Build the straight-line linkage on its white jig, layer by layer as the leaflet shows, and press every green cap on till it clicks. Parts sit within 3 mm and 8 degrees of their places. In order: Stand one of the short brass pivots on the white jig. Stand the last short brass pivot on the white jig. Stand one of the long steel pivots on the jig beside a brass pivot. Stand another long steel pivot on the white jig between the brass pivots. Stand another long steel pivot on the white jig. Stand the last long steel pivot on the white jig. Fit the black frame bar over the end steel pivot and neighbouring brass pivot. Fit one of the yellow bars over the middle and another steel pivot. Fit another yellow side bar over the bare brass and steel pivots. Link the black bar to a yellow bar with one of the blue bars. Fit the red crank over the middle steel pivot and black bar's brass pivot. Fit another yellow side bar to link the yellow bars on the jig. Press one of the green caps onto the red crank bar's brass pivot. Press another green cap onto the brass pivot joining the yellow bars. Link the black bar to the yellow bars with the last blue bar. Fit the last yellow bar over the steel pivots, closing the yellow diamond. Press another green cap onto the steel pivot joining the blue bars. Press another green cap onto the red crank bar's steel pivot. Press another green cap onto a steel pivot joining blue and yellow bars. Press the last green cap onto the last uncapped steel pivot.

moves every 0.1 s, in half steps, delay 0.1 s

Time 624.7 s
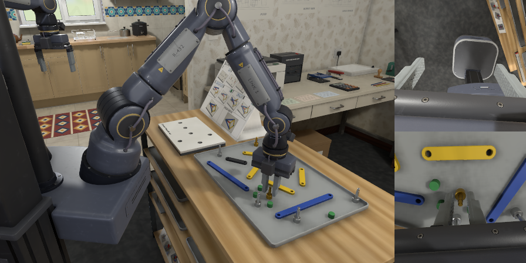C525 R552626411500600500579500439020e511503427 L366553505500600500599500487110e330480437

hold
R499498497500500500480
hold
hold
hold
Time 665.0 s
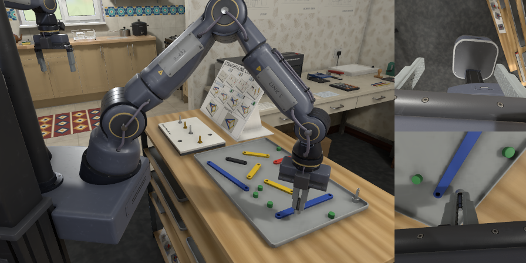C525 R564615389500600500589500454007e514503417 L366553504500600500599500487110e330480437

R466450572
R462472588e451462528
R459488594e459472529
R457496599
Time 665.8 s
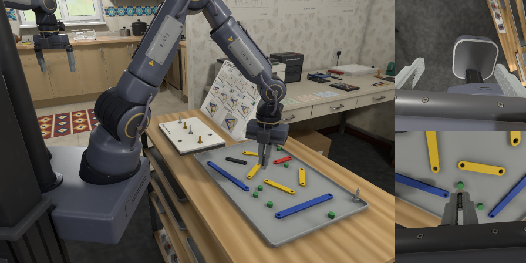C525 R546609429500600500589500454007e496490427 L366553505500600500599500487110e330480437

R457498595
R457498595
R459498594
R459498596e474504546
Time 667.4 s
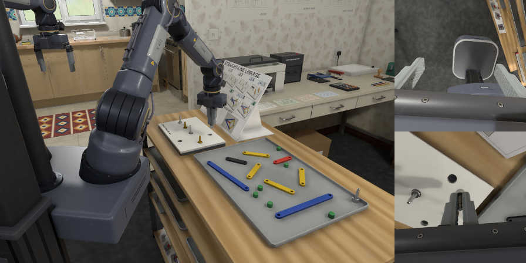C525 R511614510500600499589500454007e473503466 L366553505500600500599500487110e329480437

R493528512
R497518501
R501510498
hold
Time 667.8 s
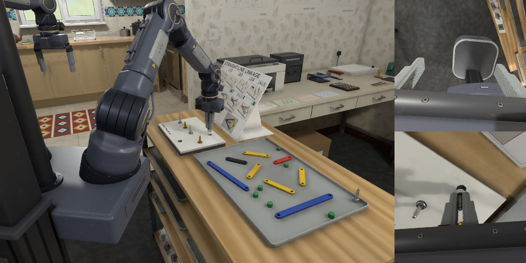C525 R510619512500600500589500454007e474506468 L366553504500600500599500487110e329480436

R501500498
hold
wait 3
R499506497
R499512497
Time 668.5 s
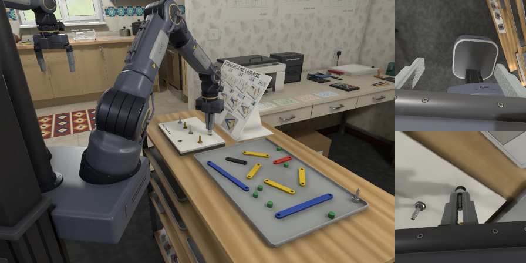C525 R511619512500600500589500454007e474506469 L366553505500600500599500487110e329480437

R499516497
R501516498
R501516498
R498514499
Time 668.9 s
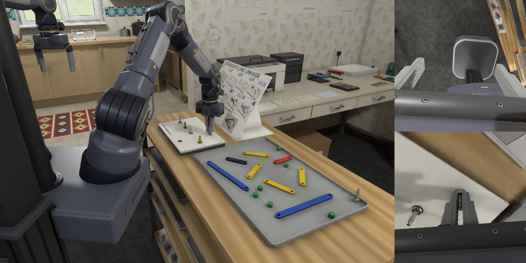C525 R511623512500600500589500454007e474508470 L366553505500600500599500487110e329480437

R498508499
hold
hold
R498504499500500500511
hold
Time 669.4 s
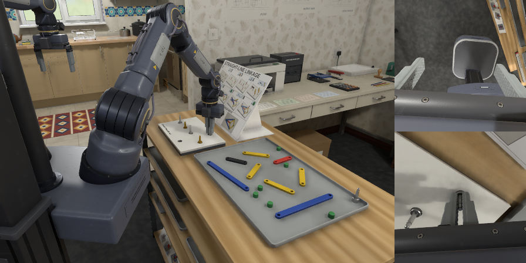C525 R511624512500600500589500454007e475509471 L366553504500600500599500487110e329480437

hold
hold
R501496498
R501484498
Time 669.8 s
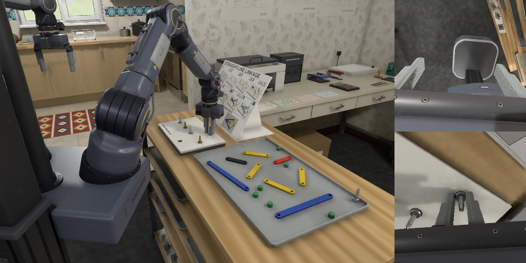C525 R510625512500600500589500454018e475510471 L366553505500600500599500487110e329480437

R501468498
R499448497
R503438493500502500503
R521448474
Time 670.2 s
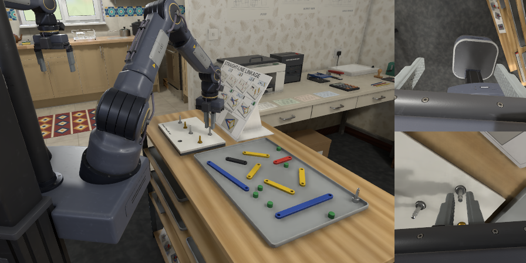C525 R511615512500600500588500453018e473504466 L366553505500600500599500487110e329480437

R541470454503504499500
R559486437503506497500
R569492426503506497500e534486468
R573496421503508497500e538490468
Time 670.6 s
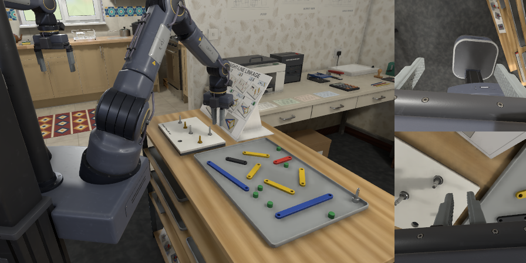C525 R521611501501600501587500451021e477500461 L366553505500600500599500487110e329480437

R571498420504508500500e541494466
R571500420504508500500e542496465
R573498421503506497500
R571498422503506497500
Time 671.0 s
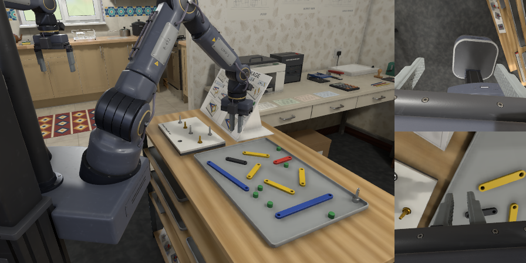C525 R537610485502600505584501446021e486498453 L366553504500600500599500487110e329480437

R571498422503508497500
R571498422503508497500
R571498422503508497500
R571498420503506497500
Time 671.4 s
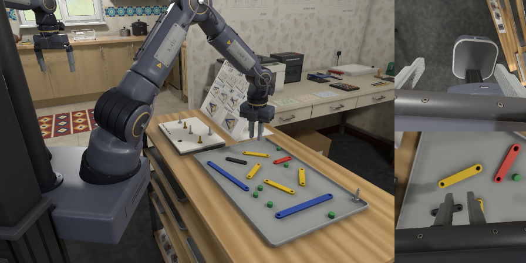C525 R555610466505600507580501440021e498499443 L366553505500600500599500487110e329480437

R571498422501506496500
R571498420501508496500
R568498423503508497500
R571498422503508497500
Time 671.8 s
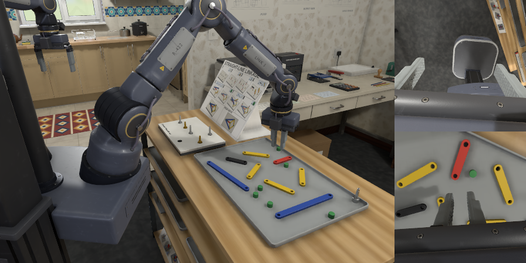C525 R570610451507599508578500437021e504502439 L366553505500600500599500487110e329480437

R571498422503506497500
R571498420504506495500
R572498419504508495500
R571498422503508497500e542544474
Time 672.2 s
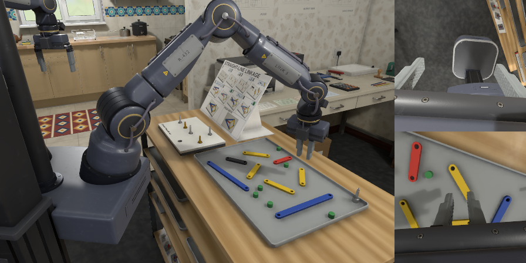C525 R588610432510599511574500432021e516510430 L366553504500600500599500487110e329480437

R571498422503508497500
R571498420502506494500
R569500422502506494500
R562504428503506497500
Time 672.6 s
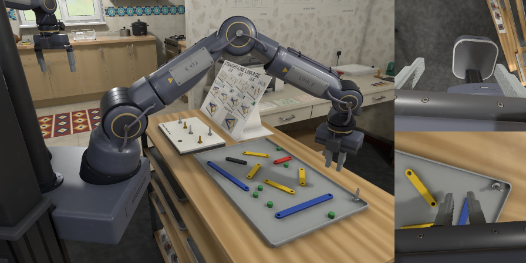C525 R602610418512598512571500429021e523518424 L366553505500600500599500487110e329480437

R553510441503506497500
R536514456
R520516476501504498500
R509512488501502498500
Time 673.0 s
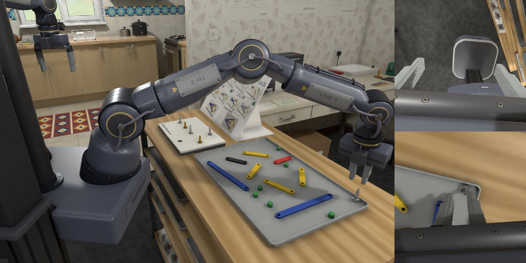C525 R613614406514598513568500426021e532532415 L366553504500600500599500487110e329480437

R502508494
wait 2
R498498499
hold
R498500499
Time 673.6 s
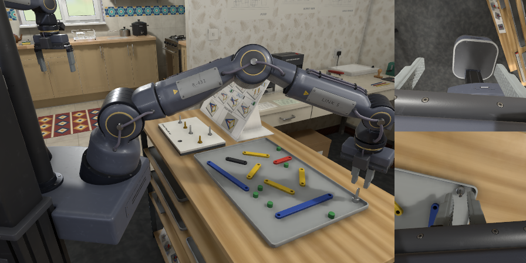C525 R613615406514598513568500426021e532533414 L366553505500600500599500487110e329480437

R496510499
R496524499
R497538497
R499544497
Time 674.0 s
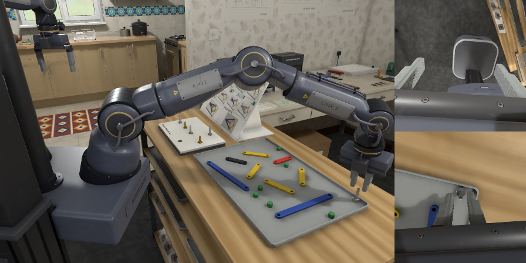C525 R613619406514598513568500426021e532535414 L366553505500600500599500487110e329480437

R498534499
R498520499
R496508499
hold
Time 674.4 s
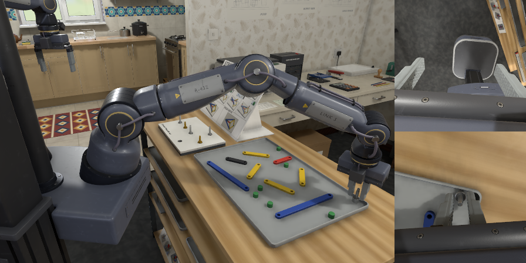C525 R613626406514598513568500426021e534539414 L366553505500600500599500487110e329480437

hold
R499498497500500500479
hold
hold
R498498499
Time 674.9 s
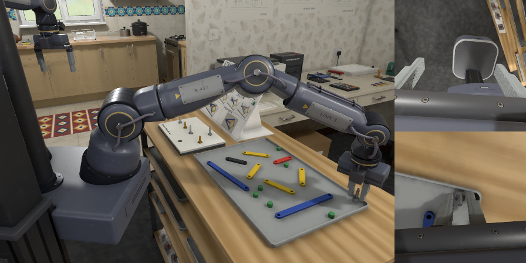C525 R613626406514598513568500426021e534539414 L366553505500600500599500487110e329480437

hold
hold
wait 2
R498484499
R496466500
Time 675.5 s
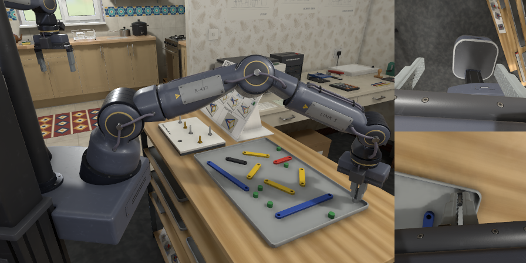C525 R613626406514598513568500426007e534539414 L366553504500600500599500487110e329480437

R486440508
R472424517
R448430534
R428448547e450410545
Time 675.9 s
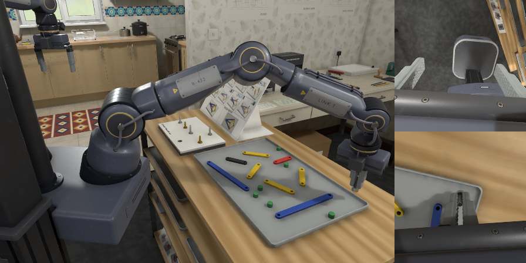C525 R611615408515598513568500426007e530529416 L366553504500600500599500487110e329480437

R416470556
R410486560
R411496558
R410498560
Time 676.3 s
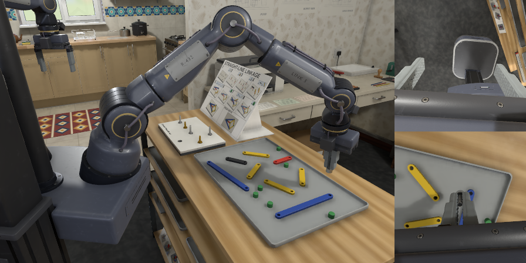C525 R594608419515598513568500426007e519511424 L366553505500600500599500487110e330480437

R410498560
R410498560
R410498562
R410498560
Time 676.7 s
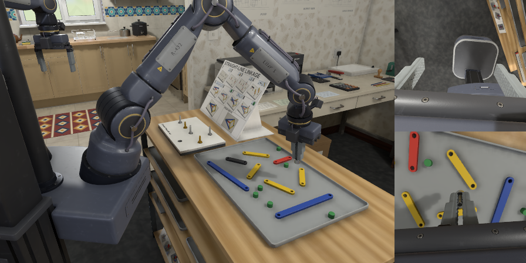C525 R574608433515598513568500426007e507499428 L366553505500600500599500487110e330480437

R412498560
R413498559
R410498562
R410498560e452476518
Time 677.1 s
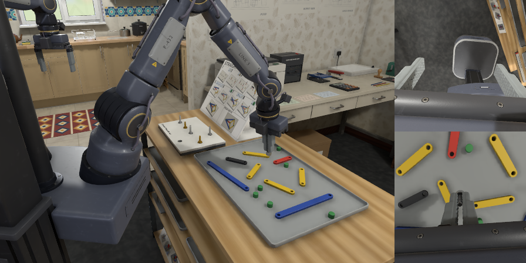C525 R552608448515598513568500426007e494490429 L366553505500600500599500487110e329480437

R414496557
R411498558
R410498560
R412498560
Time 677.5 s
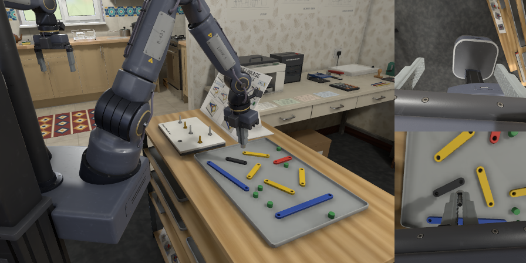C525 R535608459515598513568500426007e486486432 L366553505500600500599500487110e329480437

R412498560
R410498560
R413498559
R413500559
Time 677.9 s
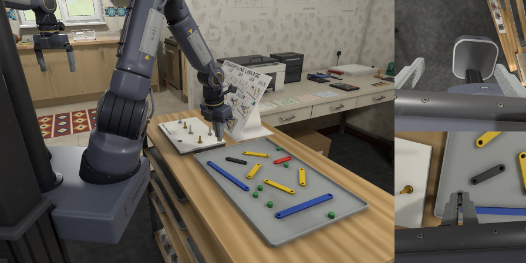C525 R516608472515598513568500426007e474484439 L366553505500600500599500487110e329480437

R410500560
R413498559
R412502560e421512534
R415508559e424520537
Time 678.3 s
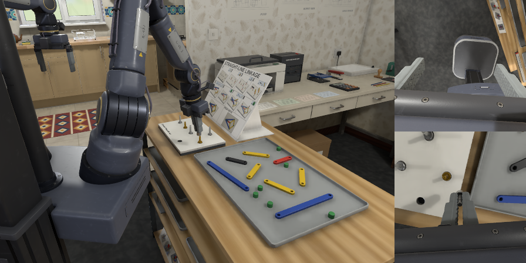C525 R494608487515598513567500426007e454486448 L366553505500600500599500487110e329480437

R428524547e445524537
R445536537e467528541
R469536520e486524535
R486530508e501518526
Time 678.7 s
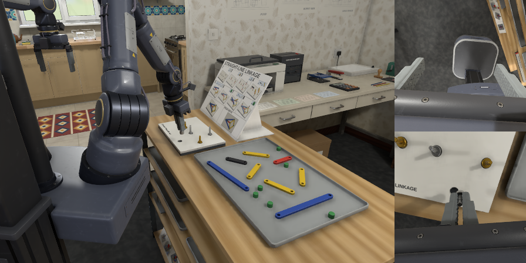C525 R480614497515598513568499426007e444492456 L366553505500600500599500487110e329480437

R496522500e509512516
R501510498
R501504498
hold
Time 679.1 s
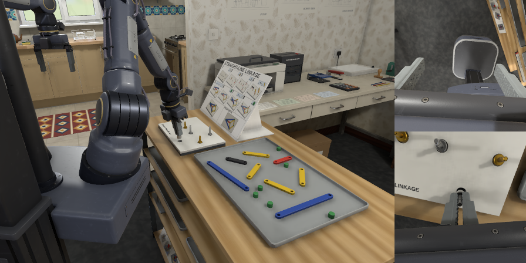C525 R479618497514598513568500426007e445493458 L366553505500600500599500487110e329480437

hold
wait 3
R501498496
hold
hold
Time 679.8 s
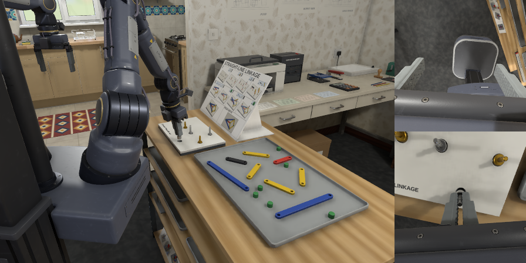C525 R479619497514598513568500426007e446493458 L366553505500600500599500487110e329480437

hold
R501506498
R503512499
R503516499
R501518498
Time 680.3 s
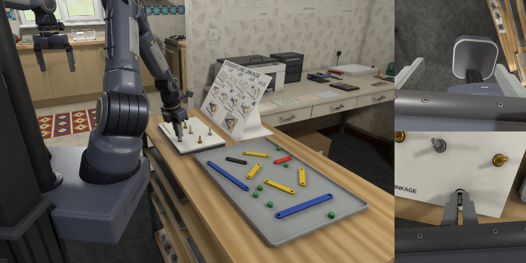C525 R479620497514598513568500426007e447494460 L366553505500600500599500487110e329480437

R499518497
R501514498
R501508498
hold
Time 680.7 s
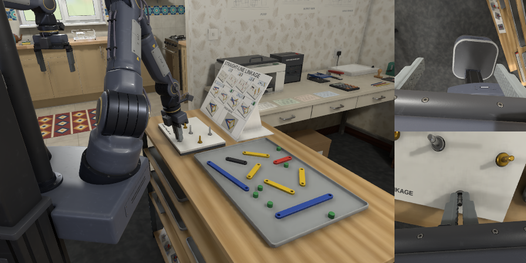C525 R479624497514598513568500426007e448496462 L366553504500600500599500487110e329480437

hold
R501502498500500500511
hold
hold
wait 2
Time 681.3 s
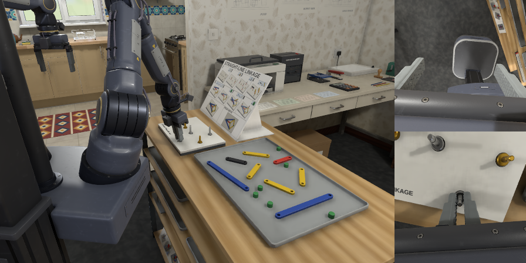C525 R479624497514598513568500426017e448496462 L366553505500600500599500487110e329480437

hold
R501490498
R501476498
R501458496500498500510
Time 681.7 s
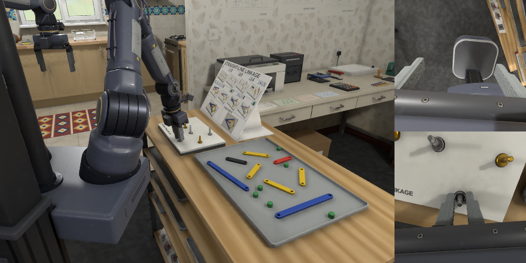C525 R479623497514598513568500426018e448496462 L366553505500600500599500487110e329480437

R502440494500492500500
R510444491497482501500
R524464483497472501500
R535484477497464503500
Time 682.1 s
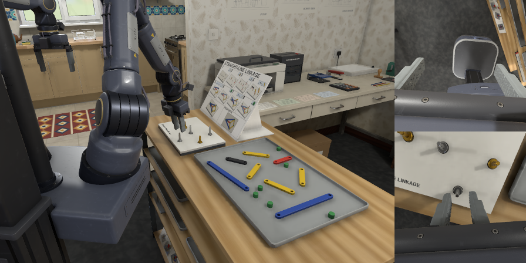C525 R481612496513598514575500433028e447490454 L366553504500600500599500487110e329480437

R538492474497462503500
R538494474497462501500
R536496473497460501500
R536498473495460502500
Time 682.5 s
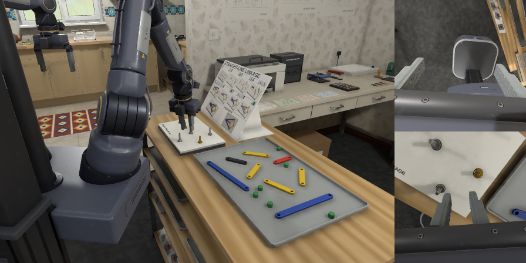C525 R490610490506599514592500461028e465486446 L366553505500600500599500487110e329480437

R538500474495462502500
R538500474497464501500
R537498471497462501500
R536498473496462500500
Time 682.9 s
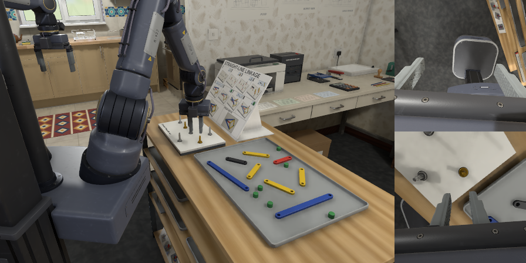C525 R497610485502599513599500485028e474486442 L366553505500600500599500487110e329480437

R538498474496462499500
R536500473496462499500
R537500471496460499500
R539498472496462499500
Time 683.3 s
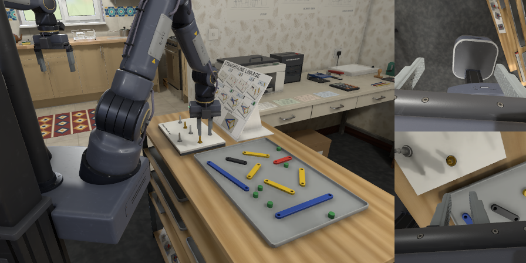C525 R507610479499600509598500519028e483487437 L366553505500600500599500487110e329480437

R539498472496462500500
R538500474496462499500
R537500471496462499500
R536502473496462499500
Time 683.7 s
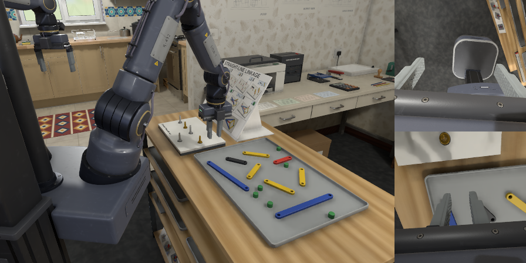C525 R515611474497600505589500546028e489489434 L366553505500600500599500487110e329480437

R538506474497462497500
R538510474497462497500
R535514475497462497500
R530522477499462497500
